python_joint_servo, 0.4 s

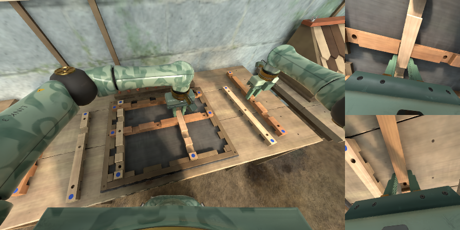R joints 87 43 -76 52 112 -104 -153, 626 -421 13, 0 0 -100, 23 -97 0, 28. L joints 94 5 -93 80 115 -102 121, 504 -29 22, -1 0 -100, -24 97 0, 29. Torso joints 241. Base. Head 0 54. Camera 182 0 453, 59 0 -81, 0 -100 0
right.servo_j([1.520, 0.746, -1.335, 0.903, 1.948, -1.808, -2.665])
right.gripper.move(0.028)
left.servo_j([1.642, 0.093, -1.629, 1.404, 2.005, -1.783, 2.114])
left.gripper.move(0.029)
torso.move(0.241)
base.move(0.000, 0.000, 0.000)
head.move(0.000, 0.943)

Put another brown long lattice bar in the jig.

right.servo_j([1.622, 0.800, -1.368, 1.031, 2.056, -1.937, -2.517])
right.gripper.move(0.000)
left.servo_j([1.652, 0.093, -1.626, 1.408, 2.019, -1.790, 2.120])
left.gripper.move(0.040)
torso.move(0.242)
base.move(0.000, 0.000, -0.001)
head.move(-0.003, 0.945)
